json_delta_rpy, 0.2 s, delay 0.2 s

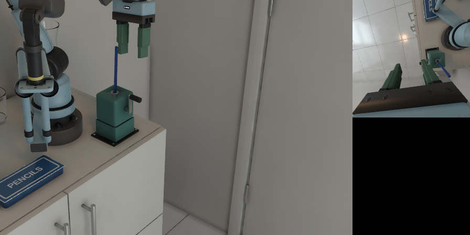R 210 -130 304, -3 -21 -98, -71 69 -13, 52. Camera 93 -1453 905, 15 85 -51, 99 -15 4

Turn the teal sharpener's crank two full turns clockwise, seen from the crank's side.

{"arm": {"position": {"x": 4.5, "y": 5.7, "z": -26.5}, "rotation": {"roll": 8.2, "pitch": 2.3, "yaw": -19.1}, "grip": 0.49}}
